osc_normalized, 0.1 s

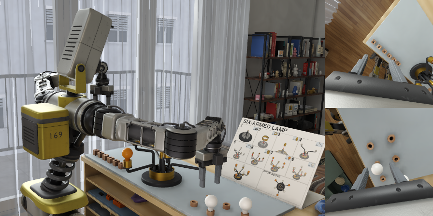R 358 -409 122, 0 0 -100, 99 -15 0, 60. L 391 349 267, 0 0 -100, 43 -90 0, 60. Base. Camera -585 -1176 613, 66 73 -18, 74 -67 3

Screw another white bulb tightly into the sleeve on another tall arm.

[-0.027, -0.047, -0.026, -0.004, 0.003, 0.062, -0.08, 0.000, 0.000, 0.000, 0.000, 0.000, 0.000, -0.09, 0.000, 0.000, 0.000]
